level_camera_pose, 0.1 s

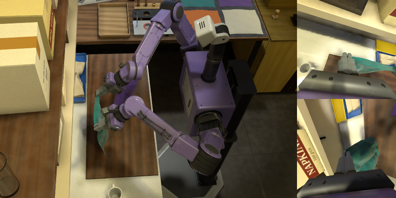R -143 1272 946, -71 71 -6, 70 71 5, 3. L -135 1273 769, -70 71 -6, -14 -6 99, 3. Base. Camera 1540, 5 81 59, 100 -6 0
R464818486429571494570571505003 L466818442430571494486494599003 B500500500

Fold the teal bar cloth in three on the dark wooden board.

R458822486429571494570571505004 L461822442430571494486494599004
